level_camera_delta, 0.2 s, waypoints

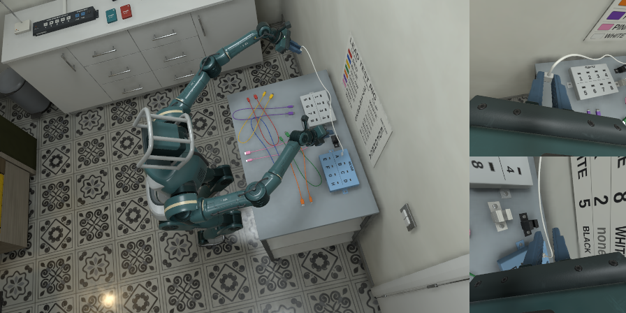R 183 1569 754, 67 65 36, 64 -75 17, 18. L 77 1495 1185, 76 64 -13, -15 -1 -99, 15. Base. Camera 1699, -15 91 39, 99 16 0

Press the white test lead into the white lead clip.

R510520507499499499500 L500500500500500500485 B500500500
